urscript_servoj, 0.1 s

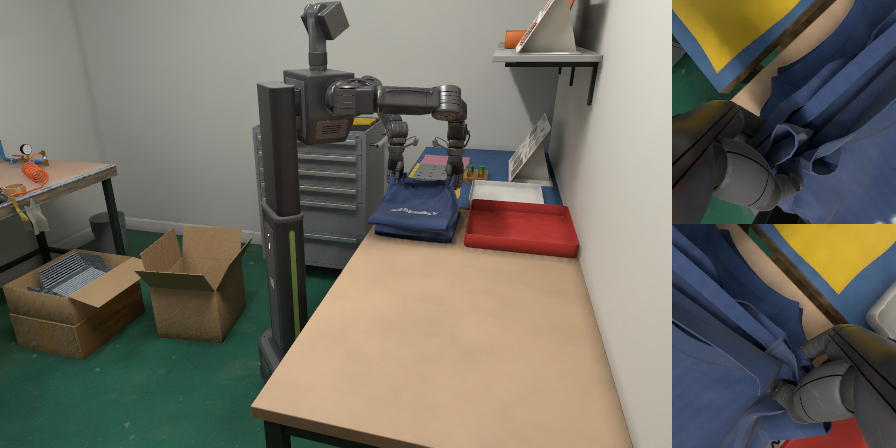R joints 90 27 -120 80 96 -68 1, 496 -185 931, -45 -54 -71, 45 55 -71, 0, tips 20 49 98, 17 70 107, 2 38 105, -11 54 102, -23 55 92. L joints 86 14 -116 108 81 -60 147, 342 -58 931, -44 -54 -72, -45 -55 70, 6, tips 14 -36 103, 18 -56 104, 2 -52 106, -11 -49 102, -23 -51 92. Torso joints 823. Base. Camera -583 -1664 1496, 36 86 -37, 92 -39 -2
servoj([1.5678, 0.4796, -2.0941, 1.3917, 1.6704, -1.1904, 0.0089]) # right
rq_move(255) # right
set_thumb([0.020, 0.049, 0.098]) # right
set_index([0.017, 0.070, 0.107]) # right
set_middle([0.002, 0.038, 0.105]) # right
set_ring([-0.011, 0.054, 0.102]) # right
set_little([-0.023, 0.055, 0.092]) # right
servoj([1.5049, 0.2376, -2.0204, 1.8912, 1.4215, -1.0461, 2.5656]) # left
rq_move(237) # left
set_thumb([0.014, -0.036, 0.103]) # left
set_index([0.018, -0.056, 0.104]) # left
set_middle([0.002, -0.052, 0.106]) # left
set_ring([-0.011, -0.049, 0.102]) # left
set_little([-0.023, -0.051, 0.092]) # left
set_torso([0.823])
set_base([0.000, 0.000, 0.0000])

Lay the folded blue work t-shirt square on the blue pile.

servoj([1.5184, 0.4021, -2.0921, 1.2779, 1.6760, -1.2051, -0.0187]) # right
set_thumb([0.016, 0.055, 0.095]) # right
set_index([0.017, 0.068, 0.107]) # right
set_middle([0.004, 0.032, 0.102]) # right
servoj([1.4639, 0.2803, -2.0336, 1.8514, 1.4220, -0.9996, 2.4843]) # left
rq_move(255) # left
set_thumb([0.015, -0.054, 0.094]) # left
set_index([0.018, -0.047, 0.102]) # left
set_middle([0.004, -0.043, 0.102]) # left
set_base([0.000, 0.000, 0.0001])
